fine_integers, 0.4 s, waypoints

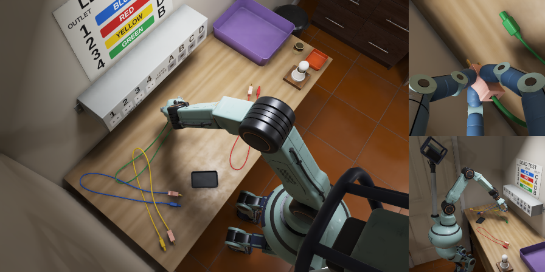R 524 -228 928, 33 -46 -82, 16 89 -44, 9, tips 0 -9 144, 13 5 146, -13 5 146. Base. Camera 267 280 1978, 9 -38 -92, -94 -33 4
52416,-22820,92782,1085,26965,-6672,870,0,-916,14449,1304,475,14573,-1297,530,14589,0,0,0

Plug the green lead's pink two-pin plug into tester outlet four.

52090,-21875,97782,-312,24000,-2653,1922,0,1185,13108,-1787,-1075,12237,1783,-1025,12251,17,17,0
